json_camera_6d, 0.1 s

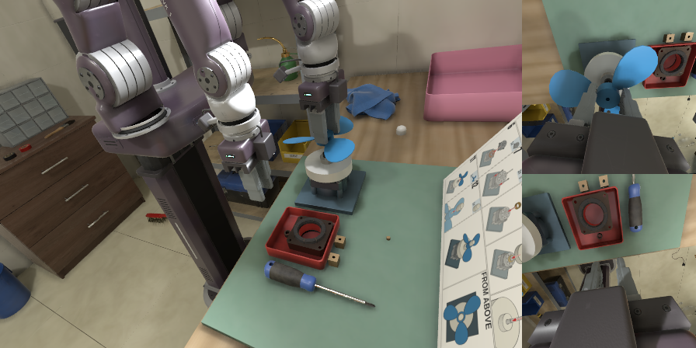R -1 27 530, 24 78 57, -44 61 -65, 26. L 144 -91 611, 23 79 57, -66 56 -51, 39. Base. Camera 497, -24 -79 -57
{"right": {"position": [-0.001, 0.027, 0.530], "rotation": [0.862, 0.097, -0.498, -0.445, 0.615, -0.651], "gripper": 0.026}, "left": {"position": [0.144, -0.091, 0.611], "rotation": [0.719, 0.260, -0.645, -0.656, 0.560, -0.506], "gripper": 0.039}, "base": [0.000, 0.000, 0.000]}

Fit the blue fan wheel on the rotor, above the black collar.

{"right": {"position": [-0.001, 0.027, 0.531], "rotation": [0.862, 0.096, -0.498, -0.445, 0.614, -0.652], "gripper": 0.026}, "left": {"position": [0.148, -0.079, 0.621], "rotation": [0.719, 0.260, -0.645, -0.656, 0.561, -0.505], "gripper": 0.029}, "base": [0.000, 0.000, 0.000]}
